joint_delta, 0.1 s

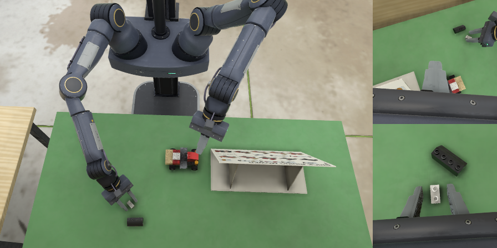R joints 17 91 46 40 128 -38 -38, 747 -90 33, 41 42 -81, 72 -69 0, 40. L joints 24 33 42 86 136 -41 4, 624 175 352, 53 -25 -81, -42 -91 0, 0. Torso joints 573. Base. Camera 949 111 1214, -44 2 -90, -2 100 3

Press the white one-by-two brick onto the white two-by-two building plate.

R500516503486498505489500 B500500500
